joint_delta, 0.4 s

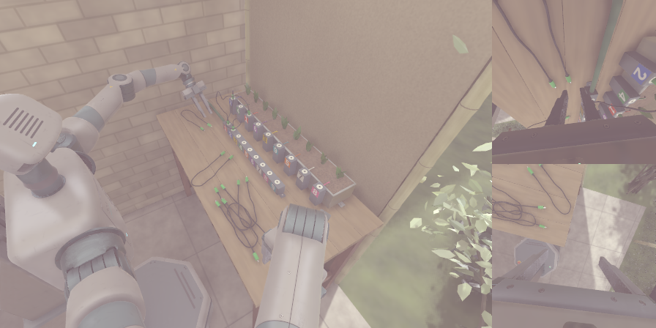R joints -4 115 15 124 -63 84 -143, 407 -444 260, 0 0 -100, 0 -100 0, 128. L joints 88 54 -99 45 -48 80 75, 712 514 79, 15 -55 -82, 99 4 15, 30. Torso joints 635. Base. Camera 219 -554 885, 40 56 -73, 81 -59 -1

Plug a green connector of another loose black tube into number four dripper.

R501499500500500501500500 L486457486419512549561500 B500500500
